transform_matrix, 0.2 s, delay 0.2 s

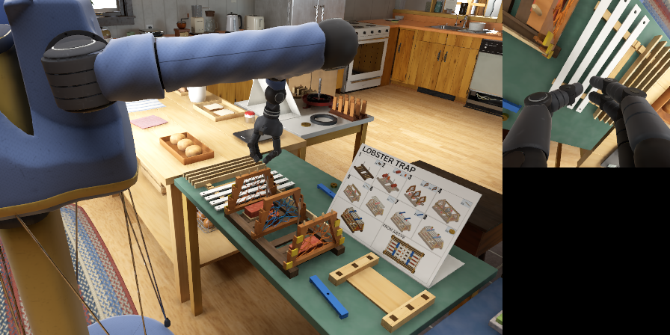R 671 106 931, -11 12 -99, -65 74 16, 9, tips 0 -17 176, 15 15 178, -15 15 178. Camera 96 -1127 1575, 35 82 -45, 92 -39 1
matrix: -0.753 -0.649 -0.112 0.671 -0.658 0.744 0.116 0.106 0.008 0.161 -0.987 0.931; gripper: 0.009; thumb: 0.000 -0.017 0.176; index: 0.015 0.015 0.178; middle: -0.015 0.015 0.178

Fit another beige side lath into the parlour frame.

matrix: -0.965 -0.255 -0.058 0.653 -0.262 0.945 0.196 0.203 0.005 0.204 -0.979 0.873; middle: -0.015 0.016 0.178
